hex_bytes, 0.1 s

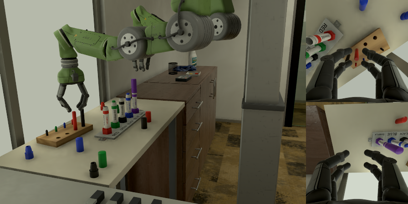R -60 192 1417, 0 100 0, -33 0 -94, 35, tips 18 -26 147, 18 26 146, -18 26 146, -18 -26 146. L -304 278 1015, 0 100 0, -90 0 -43, 23, tips 19 20 147, 18 -20 147, -18 -20 146, -18 19 146. Base. Camera 398, -1 25 97, 100 2 0

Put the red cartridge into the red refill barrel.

800800800800800800B788008008008008008008008008008008008008037FC82A800800800D0B800800800800800800800800800800800800800800800
